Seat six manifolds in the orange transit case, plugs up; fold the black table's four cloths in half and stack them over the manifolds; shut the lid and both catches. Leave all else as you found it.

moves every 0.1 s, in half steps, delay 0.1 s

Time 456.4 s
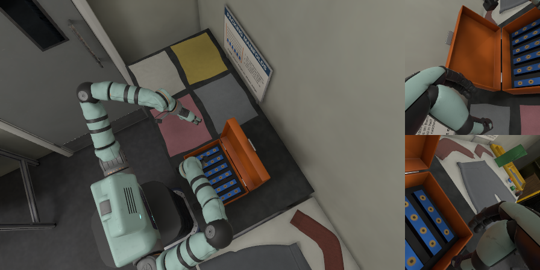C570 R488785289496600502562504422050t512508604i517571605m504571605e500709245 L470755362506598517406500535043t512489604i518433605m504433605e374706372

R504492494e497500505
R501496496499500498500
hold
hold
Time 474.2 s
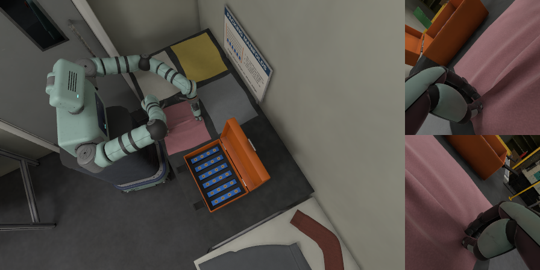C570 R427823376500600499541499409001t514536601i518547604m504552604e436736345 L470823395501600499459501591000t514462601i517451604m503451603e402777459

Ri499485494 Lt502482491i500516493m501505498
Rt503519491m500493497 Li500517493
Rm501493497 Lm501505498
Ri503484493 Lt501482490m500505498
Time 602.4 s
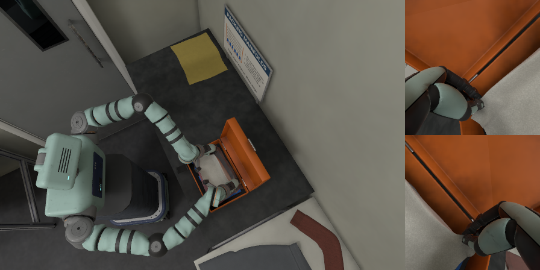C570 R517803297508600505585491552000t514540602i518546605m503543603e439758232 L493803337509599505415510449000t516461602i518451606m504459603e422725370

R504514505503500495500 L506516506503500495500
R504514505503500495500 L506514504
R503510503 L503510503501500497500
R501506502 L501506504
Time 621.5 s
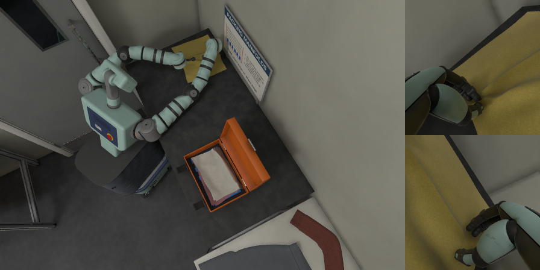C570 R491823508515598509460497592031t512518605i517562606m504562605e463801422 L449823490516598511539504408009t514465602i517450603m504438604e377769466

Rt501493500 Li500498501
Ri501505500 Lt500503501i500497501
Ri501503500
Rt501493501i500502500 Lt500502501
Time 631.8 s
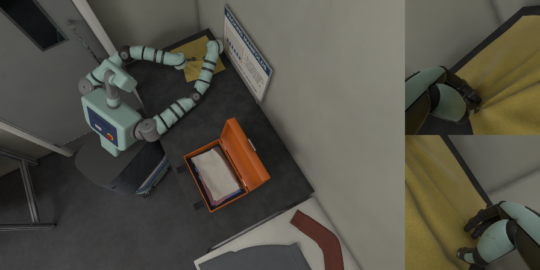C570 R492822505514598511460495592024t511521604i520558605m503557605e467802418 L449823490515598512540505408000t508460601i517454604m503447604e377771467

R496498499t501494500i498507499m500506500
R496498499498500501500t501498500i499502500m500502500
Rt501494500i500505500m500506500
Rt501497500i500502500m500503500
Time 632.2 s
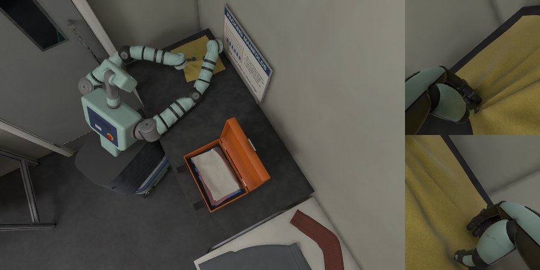C570 R492822505514599510460497592034t512516604i518563605m503562605e466802418 L449823490515598512540505408000t508460601i517454604m503447604e377771467

R496496499499500498500t500493500i500506500m501508501
Rt500498500i500502500m501503501
Rt500493500i500507500m500507500
Rm500504500
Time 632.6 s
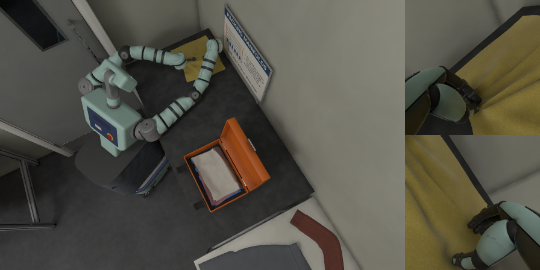C570 R491822506515598509460497592044t512511604i518568605m504569606e465801419 L449823490515598512540505408000t508460601i517454604m503447604e377771467

R495500497
hold
R494498496
hold
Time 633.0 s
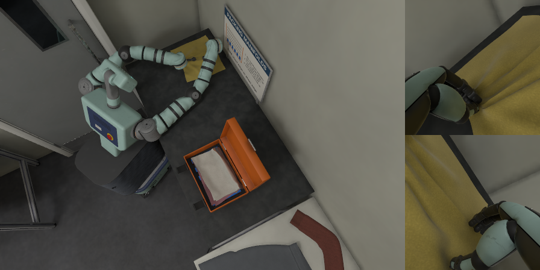C570 R491822506515598509460497592054t512506604i518573605m504572605e465802419 L449823490515598512540505408000t508460601i517454604m503447604e377771467

hold
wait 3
R494498496
hold
hold
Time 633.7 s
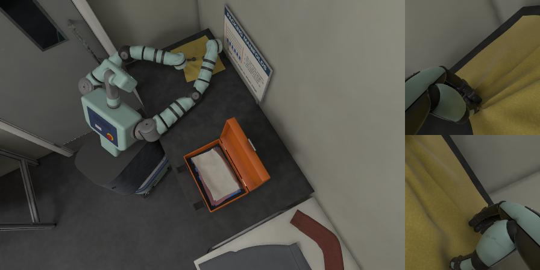C570 R491822505515598509460497592054t512506604i518573605m504572605e466802419 L449823490515598512540505408000t508460601i517454604m503447604e377771467

hold
R495500497
R495504497
R497504497
R497502497
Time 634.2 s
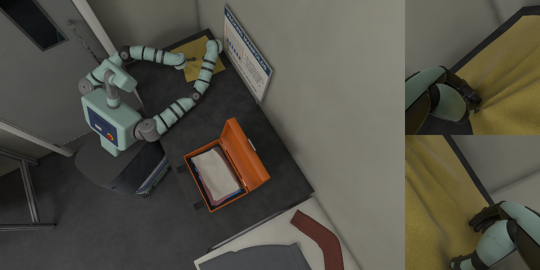C570 R491823505515598509460497592054t512506604i518573605m504572605e466803418 L449823490515598512540505408000t508460601i517454604m503447604e377771467

hold
R497502497t500501500i500499500
Rt501507500i500495500m500498499
Rt501513499i500492500m500496499
Rt501517499i500489500m500494500
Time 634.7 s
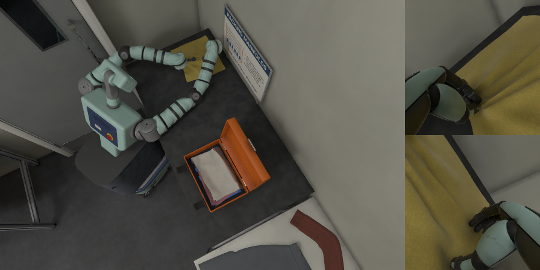C570 R491823505515598509460497592052t512507604i518571605m504571605e466803418 L449823490515598512540505408000t508460601i517454604m503447604e377771467

Rt502519498i500489499m500494500
Rt502515498i500489499m500494500
Rt501508499i500491499m500495500
Rt500500501i500495500m500498500
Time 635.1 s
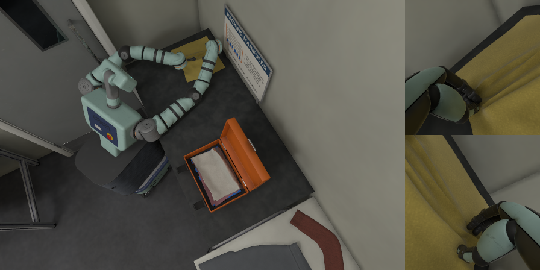C570 R491823506515598510460497592026t514525603i518563605m504564605e466803418 L449823490515598512540505408000t508460601i517454604m503447604e377771467

Rt499492501i500499500
Rt499489501i500502500m500502500
R499502496500500500500t499491501i500500501m500500501
Rt500493501i500499500m500499500
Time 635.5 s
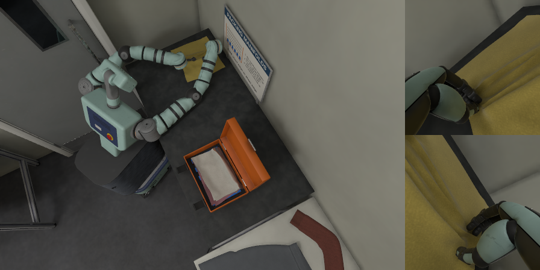C570 R491823505515598510460497592031t513520604i518563605m504564605e466803418 L449823490515598512540505408000t508460601i517454604m503447604e377771467

Rt500497501i500498500m500498500
Rt500503500i500496499
Rt501512498i500491498m500496499
Rt502522494i499485496m500493498
Rt503528490i499483495m500491497
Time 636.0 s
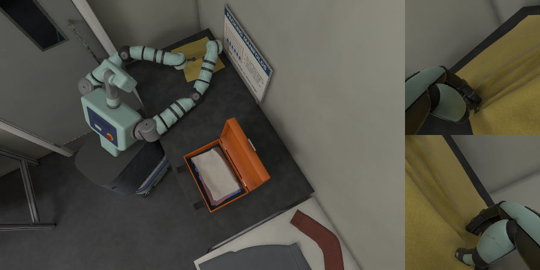C570 R491823505515598510460497592027t513520604i518559605m504561605e466803418 L449823490515598512540505408000t508460601i517454604m503447604e377771467

Rt502520493m500492498
Rt500504499i500495500m500496500
Rt500497502i500498501m500500502
Rt499496503i500499501
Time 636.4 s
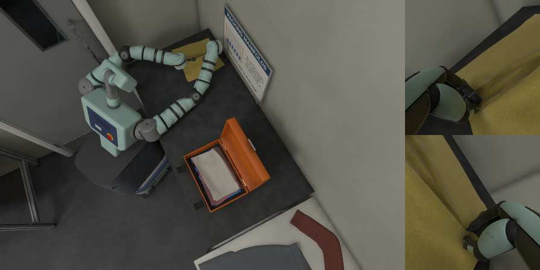C570 R491824505515598510460497592001t514538600i517550603m504553603e466803418 L449823490515598512540505408000t508460601i517454604m503447604e377771467

Rt499496502m500500501
Rt499496502
hold
Rt500497501i501501501
Rt500497501
Rt500496501i500502501
Rt500495501i500504501m500502501
R495502497500498500500t500493501i500506501m500503501
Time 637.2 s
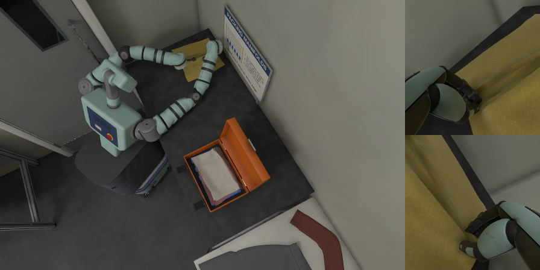C570 R491823505514598510460496592008t513530603i517550604m504553605e466803418 L449823490515598512540505408000t508460601i517454604m503447604e377771467

Rt500492501m500503501
R497502497500500500500t500491501i501507501m500502500
Rt500491501i501507501
Rt500491501i501507501
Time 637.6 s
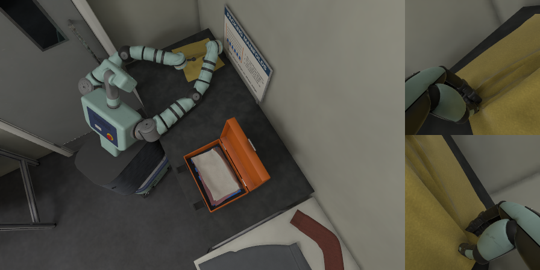C570 R491823505514598511460496591015t512527603i518553605m504556605e466803418 L449823490515598512540505408000t508460601i517454604m503447604e377771467

Rt500491501
Rt501499501i500501501m500499500
Rt501509499i500495499m500497499
Rt502518495i499489497m500494498
Rt503523492i499486495m500492497
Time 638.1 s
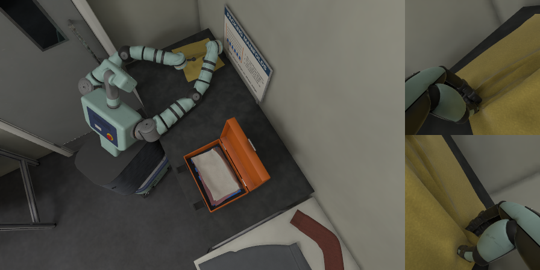C570 R491823505514598511460496591018t512524604i518555605m504555605e466803418 L449823490515598512540505408000t508460601i517454604m503447604e377771467

Rt503521491i499486495m500492497
Rt502513494i500489496m500495498
Rt502515493i500487495m500494498
Rt502516492i499486494m500494498
Rt502517491i499485494m500493498
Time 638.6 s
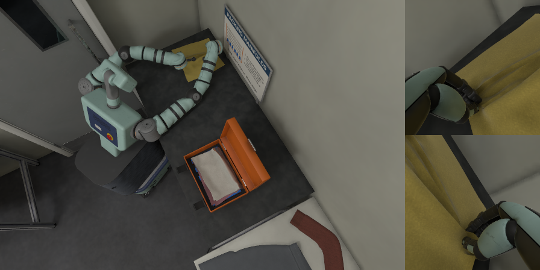C570 R491823505514598511460496591000t514537601i518550604m503549603e466803418 L449823490515598512540505408000t508460601i517454604m503447604e377771467

Rt502518491
Ri500484494
Rm501493498
Ri498484493m501493497
Rt502519490i498483493
Rm500493497
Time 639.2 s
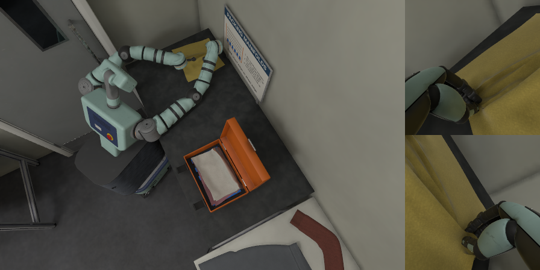C570 R491823505514598511460496591000t514537601i517549604m503548604e466803418 L449823490515598512540505408000t508460601i517454604m503447604e377771467

hold
Rm501493497
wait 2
Rt504520490
R497502497
R497500497 L496496501
R499496496 L496492501
R499492496m500492497 L497488499
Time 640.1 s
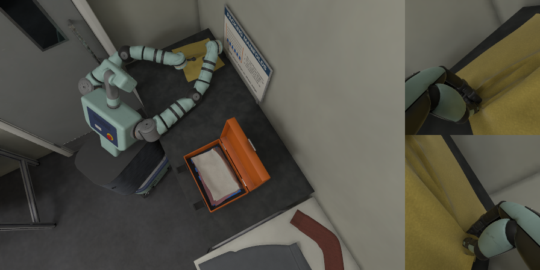C570 R491823505514598511460496591000t512537602i514549604m504548604e466803418 L449823490515598512540505408000t508460601i517454604m503447604e377771467

R497488497i502482492 L497484499
R495484497t504519491i503484494m500494498 L496482499
R495482497t502512495i500489496m501497499 L496482499
R495480497t501506498i496495498m500498500 L496482499
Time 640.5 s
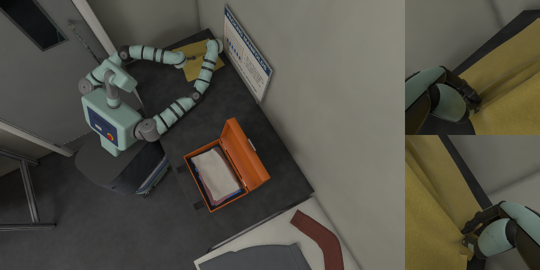C570 R491821505514598511460496591000t513538602i522546604m503546604e466802419 L449820490515598512540505408000t508460601i517454604m503447604e377770467

R494482496i496494498 L496484499
R494484496 L496486499
R495486497 L497488499
R495490497t503507498i499493497 L496490499
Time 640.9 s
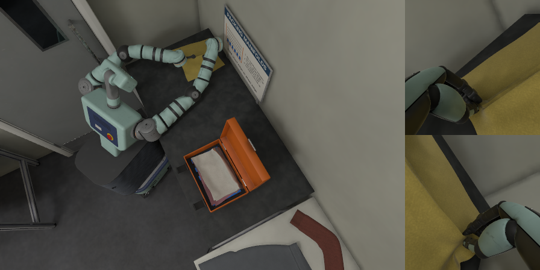C570 R491818505514598511460496591000t511537602i518547605m503546604e465799419 L449817490515598512540505408000t508460601i517454604m503447604e377768466

R495494497 L496492499
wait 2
Rt503507497i500492497
R496496495
Ri499492497 L496496499
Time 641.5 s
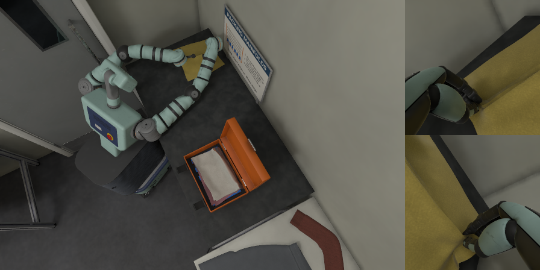C570 R491817505514598511460496591000t511538602i518547605m503546605e465798420 L449816490515598512540505408000t508460601i517454604m503447604e376768465

R494494494500502500500 L493494498500502500500
R490490489500506500500 L490492495500504500500
R489486485500508500500 L487488494500508500500
R485482482502510499500t503509497i499491497m501497499 L485484492500510500500
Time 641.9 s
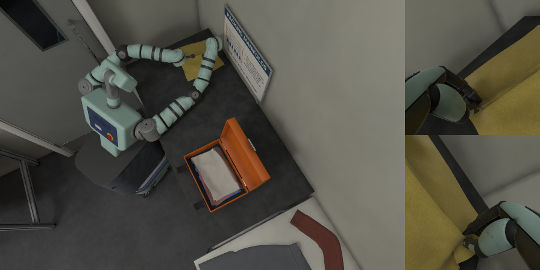C570 R491816504514598510462496592000t511537602i518547605m503546605e466799418 L448816489515598512539505408000t508460601i517454604m503447604e376767466

R484480478500510500500t503512495i499489496m501496498 L482482489500510500500
R484480476500510500500t504514494i499488495m501495498 L481480487498510501500
R482478477500510500500t504517492i499485494m501493497 L479480488498510501500
R482478477500508500500t505520490i499484492m501492496 L481480487498508501500
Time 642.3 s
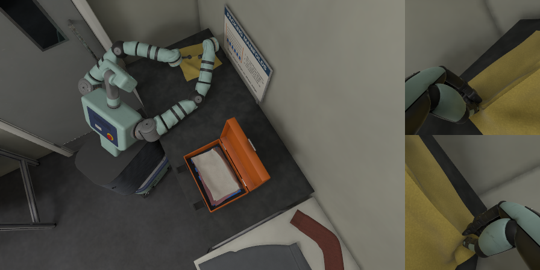C570 R488813500516598509469496595000t511537602i518547605m503546605e471802412 L445812487516598510531505405000t508460601i517454604m503447604e371762469

R484478476501508502500t505523488i498482491m501491495 L481478487500506500500
R484478476501506502500 L481478487500506500500
R484478478500506500500 L481478487500508500500
R484478478498508501500 L480478490498508501500
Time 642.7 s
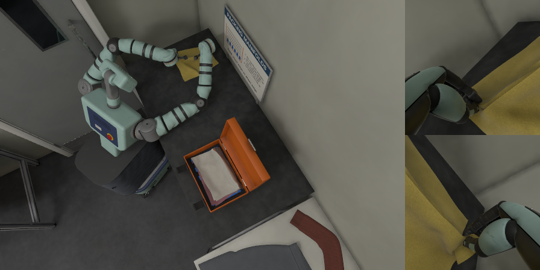C570 R485808495516598509475495597000t511538602i517547605m504546605e474802407 L442808484517598509526505403000t508460601i517454604m503447604e367757470

R482478477498506501500 L482480489499506503500
R484480478500506500500 L484480489501506502500
R487482481500506500500 L485482488500506500500
R489484485t504521489i499483492m500491496 L487486492
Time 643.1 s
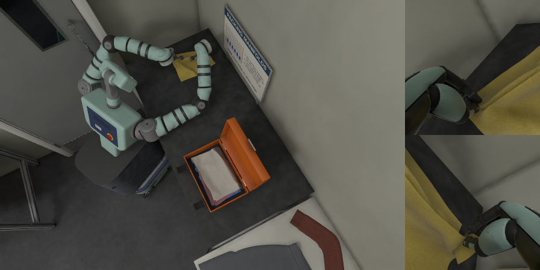C570 R482804490517598508480495598000t511538603i518547605m504546605e476800403 L438804482516598508520505402000t508460601i517454604m503447604e363753471

R491488491500502500500t503513494i499488495m500494497 L491490497498502501500
R494492496t503508497i500491497m500496498 L493492498
R497496497
hold
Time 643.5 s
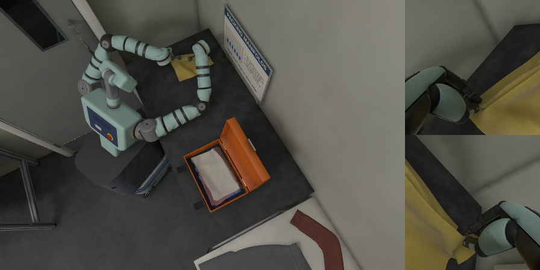C570 R481802488517598508482495598000t511538603i518547605m504546605e477799401 L437802481516598507518504402000t508460601i517454604m503447604e361752471

hold
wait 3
R498496501
L497498499502500499500
hold
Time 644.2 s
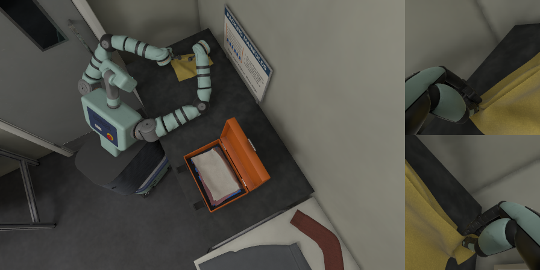C570 R481802488517598508482496598000t512537603i519547605m504546605e477799401 L437802481516598507518504402000t508460601i517454604m503447604e361752471

hold
R496494499 L496496499
R495486497e496490501 L495488497
R494472496e491474499 L495474497e499482492
R494458496502500499500e485462499 L494460496501500497500e497466484
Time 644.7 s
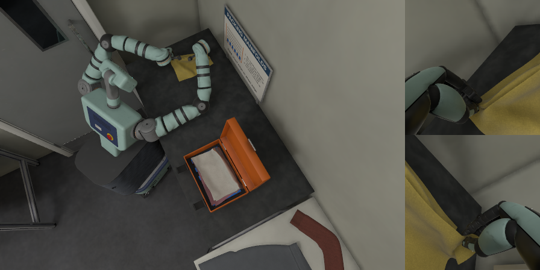C570 R481802488517598507482496598000t512537603i519547605m504546605e477798401 L437802481516598508518505402000t508460601i517454604m503447604e361751471

R494450496e480452498 L494452494e497456480
R494446496e477446499 L494446496e499454477
R495442497e475442502 L496444501e499454477
R498452501t502511496i498490496m500495498e476450504 L496454501e501462483
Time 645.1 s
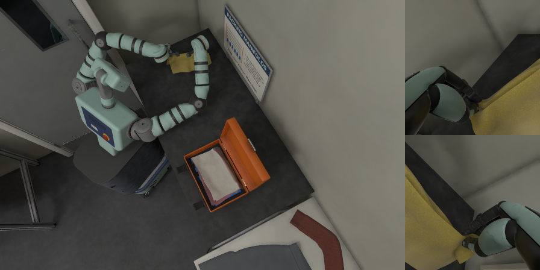C570 R480790487517598508482495598000t512537603i519547605m504546605e473786400 L436791480517598509518505402000t508460601i517454604m503447604e359740465

R498460501t503512495e478456503 L498460501e501466485
R498460501501500497500t502511496e478456503 L498458501e501466485
R497458499t503509496i499491496e478456503 L497460499e502466487
R495458497e476454504 L496458499e502466487
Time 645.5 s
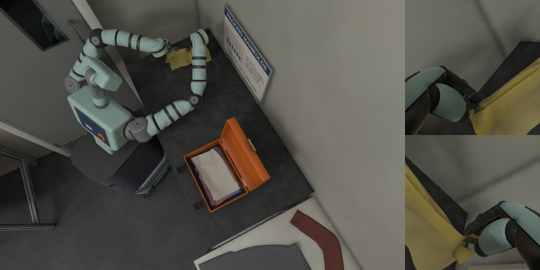C570 R480781488517598508482495598000t511537603i518547605m503546605e468775399 L436781480517598508518505402000t508460601i517454604m503447604e358731461

R496458499e474452504 L496458501e502466487
R498456501e473448507 L496456501e503466484
R498458501t503511496i498490496e473450507 L498458501e503468484
R496462499t503513495i498489496m500494497e473452507 L498460501e504470486
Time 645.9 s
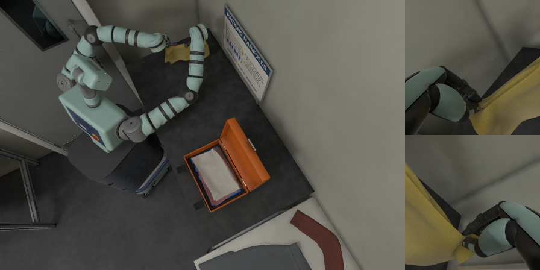C570 R480771488518598509482494598000t512537603i519547605m503546605e463764399 L436772480517598508518505402000t508460601i517454604m503447604e358722457

R497458499500502500500t503510497i499491497m500495498e470448510 L498458501e504470486
R498456501e468446513 L496456501e504470486
R496462501500500500500t503512495i499489495e468450513 L496460501e504472486
R496464501t503514494i498487495m501493497e468450513 L498464501e506474485
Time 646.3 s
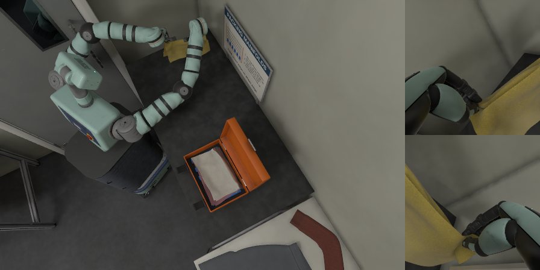C570 R481763488517598508483495598000t511537603i518547606m503546605e458752400 L436763480517598508518505402000t508460601i517454604m503447604e358714453

R498468501500500500500t504517492i498485493m501492496e468452513 L499470503500500500500e506476487
R497478499t504520490i499483492e472462511 L498478501e508484491
R497492499498500501500t505522488i500482491m501491495e480482511 L496490501498502501500e506494498
R496500499t505515494i501487495m501493497 L496498501
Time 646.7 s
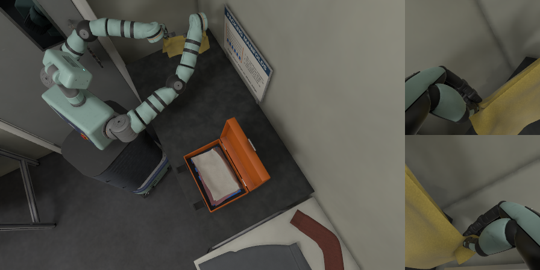C570 R481757488516598508482495598000t510538603i516547606m503546605e452743401 L437757481517598508518505402000t508460601i517454604m503447604e358707450

R498498501499500498500t504510496i501490496m501495498 L498498501500500500500
hold
hold
hold
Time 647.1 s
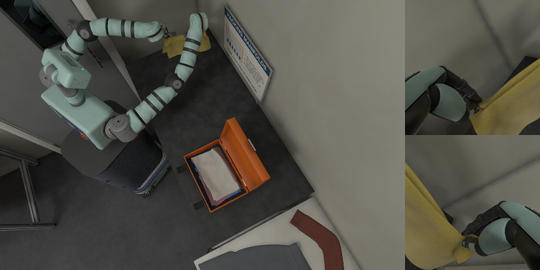C570 R481758489516598507482496598000t512537603i519547606m503546606e451743402 L437758481516598507518504402000t508460601i517454604m503447604e359707450

hold
hold
hold
hold
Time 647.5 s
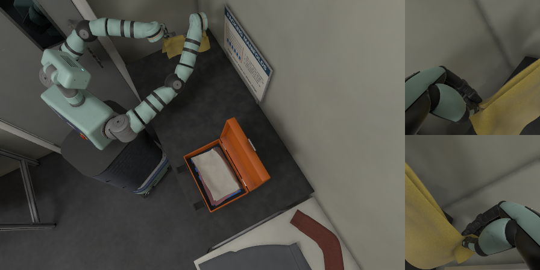C570 R481757488517598507482496598000t512537603i519547606m504546606e451743402 L437757481516598508518505402000t508460601i517454604m503447604e359707450

R495496497 L496496499
hold
hold
hold
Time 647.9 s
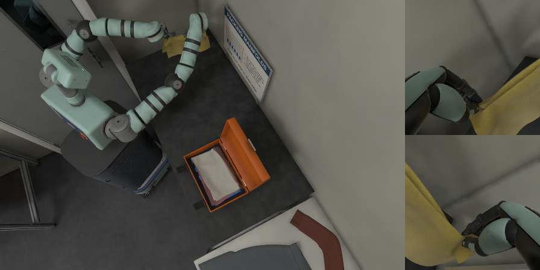C570 R481757489517598507482496598000t512537603i519547606m504546606e451743402 L437757481516598508518505402000t508460601i517454604m503447604e359707450

hold
hold
hold
hold
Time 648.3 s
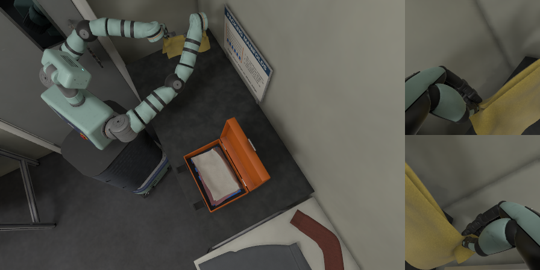C570 R481757489517598507482496598000t512537603i519547606m504546606e451743402 L437757481516598508518505402000t508460601i517454604m503447604e359707450

hold
hold
R492496494500502500500 L493496498
R489496491501504502500 L489496497500502500500
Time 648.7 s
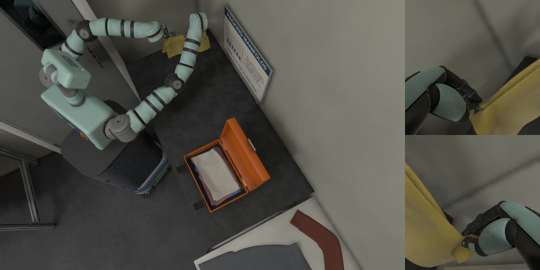C570 R481757489517598507482496598000t512537603i519547606m504546606e451743402 L437757481516598508518505402000t508460601i517454604m503447604e358707450

R485494486501506504500 L484496495501506502500
R481496481501508504500 L479496494501508504500
R475496477502508506500t503513494i498488495m500493497 L473496494500510506500
R472496472501510508500t503516493i498486494m500492496 L470494491500512506500
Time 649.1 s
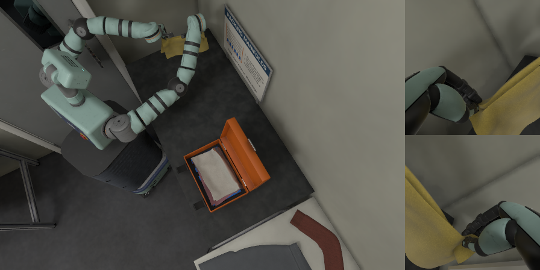C570 R479757486515599507487495599000t512537603i519547606m504546606e455746398 L434757480515599508514506401000t508460601i517454604m503447604e356704451

R471496470501512508500t504519491i498485493 L470494491500512506500
R469496470502512506500t504521489i498483492m501491495 L468496492503512508500
R470496472503512508500t505524488i498481491m501490495 L468496492503512508500
R470496472501512508500t505525486i498480490 L470496491502512506500
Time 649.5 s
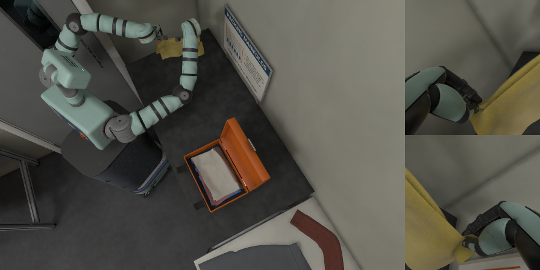C570 R473757480511599508496493600000t511537603i518546606m503545605e460751391 L428757479511599508504507400000t508460601i517454604m503447604e350700454

R469496470501512508500 L470496493502512506500
R469494470503512508500 L470496493501512508500
R472494472503512508500 L470496491501512508500
R472494473503512508500 L472496491503512508500
